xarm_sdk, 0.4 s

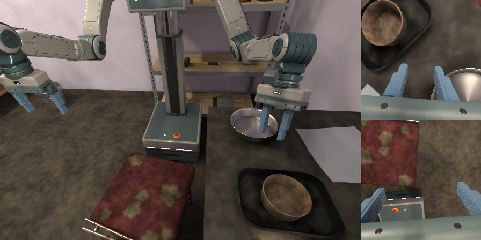R 724 -239 927, 0 0 -100, 0 -100 0, 110. L 737 436 891, 42 -8 -91, -68 -69 -25, 40. Camera 1094 258 1239, -74 -14 -66, -14 99 -6
right.set_servo_cartesian([724.2, -239.4, 926.6, 179.8, 0.1, 0.1])
right.set_gripper_position(850)
left.set_servo_cartesian([737.4, 436.2, 891.4, -164.5, -19.9, -49.9])
left.set_gripper_position(309)

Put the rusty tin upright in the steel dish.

right.set_servo_cartesian([724.1, -239.3, 926.6, 179.9, 0.1, 0.0])
left.set_servo_cartesian([803.1, 432.1, 890.7, -172.0, -28.1, -34.2])
